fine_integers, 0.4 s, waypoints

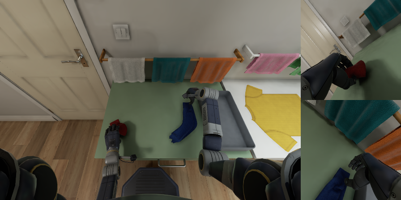R 579 -262 878, 0 0 -100, 100 5 0, 37, tips 15 21 124, 21 73 125, 4 73 125, -13 73 122, -28 76 109. L 372 195 834, 63 11 -77, -75 -13 -64, 32, tips 16 -28 122, 20 -73 125, 4 -78 125, -13 -77 122, -27 -79 109. Base. Head 0 55. Camera 104 -1 1559, 57 0 -82, 0 -100 0
57882,-26222,87753,-21620,-22786,-14,3683,1476,2090,12439,2120,7292,12519,393,7255,12514,-1265,7310,12175,-2768,7555,10930,37214,19532,83439,-19484,16366,-5994,3244,1586,-2803,12238,2046,-7333,12450,394,-7761,12460,-1284,-7680,12199,-2739,-7899,10932,0,0,0,-5,9607

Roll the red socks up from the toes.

57887,-26179,87761,-21600,-22765,20,3712,1487,2077,12441,2110,7125,12512,396,7262,12510,-1262,7317,12172,-2757,7502,10929,37710,19645,83161,-19246,16176,-6184,0,1686,-4141,11894,2078,-5985,12295,394,-6579,12361,-1284,-6557,12199,-2747,-6750,10925,21,26,3,0,9607
